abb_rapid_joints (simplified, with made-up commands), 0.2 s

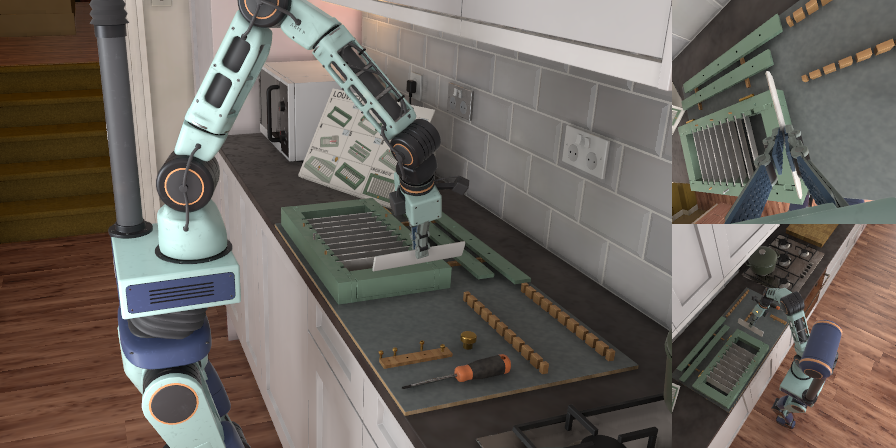R joints 17 21 -16 116 44 52 -60, 466 -112 135, 26 39 -88, 0 -92 -40, 5. Torso joints 423. Base. Camera -135 -1335 712, 30 88 -36, 95 -32 1
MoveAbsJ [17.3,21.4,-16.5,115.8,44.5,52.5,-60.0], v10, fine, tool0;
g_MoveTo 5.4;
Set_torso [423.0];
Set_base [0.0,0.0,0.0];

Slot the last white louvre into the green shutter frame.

MoveAbsJ [17.0,18.1,-14.0,123.7,49.0,50.8,-62.4], v300, fine, tool0;
g_MoveTo 0.0;
Set_base [0.0,-0.2,0.0];
